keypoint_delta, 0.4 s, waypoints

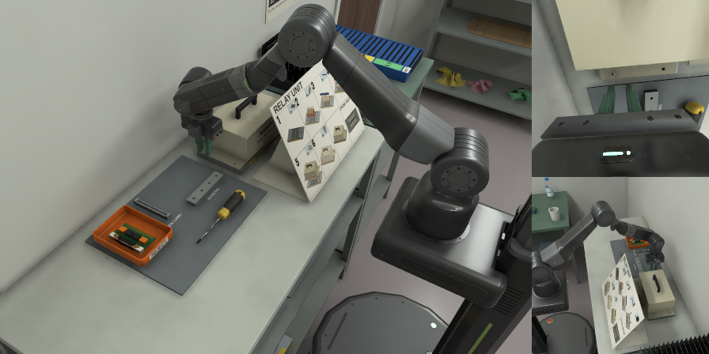R -134 873 1062, 4 100 6, 86 0 -51, 19. Base. Camera 934, 4 68 74, 100 -5 0

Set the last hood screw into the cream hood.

R485509334501500500501500500 B500500500
